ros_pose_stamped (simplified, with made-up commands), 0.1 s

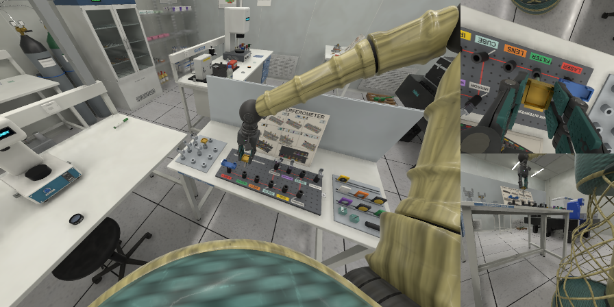R 613 -140 1042, 1 0 -100, 50 86 1, 36. Base. Camera 131 -10 1557, 70 -8 -71, -12 -99 0
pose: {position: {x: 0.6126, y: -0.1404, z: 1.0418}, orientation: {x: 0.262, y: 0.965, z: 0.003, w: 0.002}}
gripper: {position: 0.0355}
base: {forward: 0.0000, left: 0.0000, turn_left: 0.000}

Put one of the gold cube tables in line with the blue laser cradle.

pose: {position: {x: 0.5881, y: -0.1884, z: 1.0435}, orientation: {x: 0.261, y: 0.965, z: -0.001, w: 0.001}}
gripper: {position: 0.0004}
